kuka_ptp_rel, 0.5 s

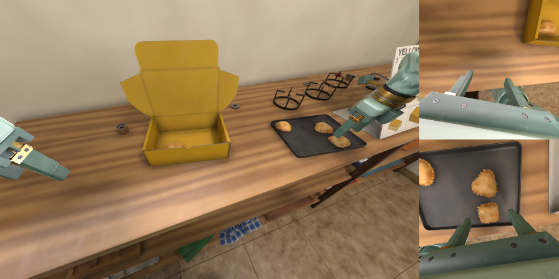R joints 126 82 -101 91 -122 109 -37, 515 -525 58, 13 3 -99, 19 -98 0, 81. L joints 151 66 -101 134 -106 116 19, 408 261 160, 17 0 -99, -17 -99 -3, 70. Torso joints 154. Base. Camera 236 -12 367, 70 -11 -70, -15 -99 0

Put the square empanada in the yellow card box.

R: PTP_REL {A1 -4.58, A2 0.68, A3 -0.81, A4 1.11, A5 2.26, A6 -7.00, A7 3.66}
R: GRIP(73.4)
L: PTP_REL {A1 0.01, A2 0.07, A3 -0.01, A4 0.02, A5 -0.01, A6 0.01, A7 -0.04}
